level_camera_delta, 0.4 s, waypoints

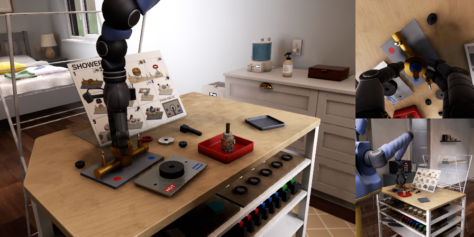R -169 343 784, 0 100 0, -27 0 96, 49, tips 0 -36 176, 15 36 178, -15 36 178. Camera 420, -1 33 94, 100 4 0

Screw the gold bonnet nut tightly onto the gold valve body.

R500499500500576500485t500519495i500484496m500484496
